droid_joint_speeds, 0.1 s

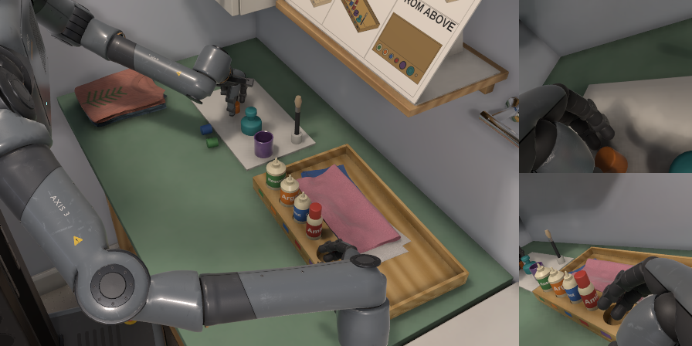R joints 23 53 -16 65 117 -81 -26, 527 -326 142, -42 67 -61, 85 52 -1, 53, tips 17 12 124, 27 81 125, 6 81 125, -13 40 67. L joints 15 41 -44 93 4 -85 105, 536 317 31, 0 1 -100, -51 -86 -1, 44, tips 17 -16 123, 26 -77 125, 6 -77 125, -13 -40 67. Torso joints 743. Camera 261 -930 991, 19 70 -69, 96 -27 -1

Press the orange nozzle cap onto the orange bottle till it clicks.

[0.00, 0.00, 0.00, 0.00, 0.00, 0.00, 0.00, 0.45, 0.000, 0.000, 0.000, 0.000, 0.000, 0.000, 0.000, 0.000, 0.000, 0.000, 0.000, 0.000, 0.00, 0.00, 0.00, 0.00, 0.00, 0.00, 0.00, 0.65, 0.000, 0.000, 0.000, 0.000, 0.000, 0.000, 0.000, 0.000, 0.000, 0.000, 0.000, 0.000, 0.000]
